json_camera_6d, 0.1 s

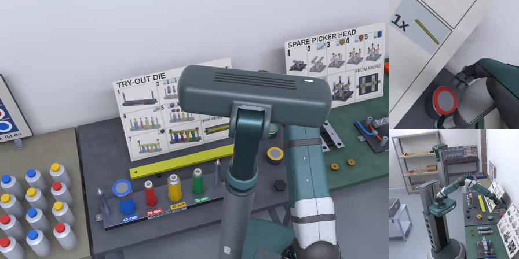R 202 -115 1533, 2 64 77, -11 -76 64, 68, tips 15 5 125, 22 88 125, 4 88 126. Base. Camera 1166, -1 -63 -77
{"arm": {"position": [0.202, -0.115, 1.533], "rotation": [-0.994, 0.098, -0.058, -0.112, -0.764, 0.635], "gripper": 0.068, "thumb": [0.015, 0.005, 0.125], "index": [0.022, 0.088, 0.125], "middle": [0.004, 0.088, 0.126]}, "base": [0.000, 0.000, 0.000]}

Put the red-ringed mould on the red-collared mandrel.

{"arm": {"position": [0.200, -0.105, 1.547], "rotation": [-0.993, 0.098, -0.060, -0.113, -0.764, 0.635], "gripper": 0.062, "thumb": [0.015, 0.010, 0.125], "index": [0.021, 0.084, 0.125], "middle": [0.004, 0.086, 0.126]}, "base": [0.000, 0.000, 0.000]}
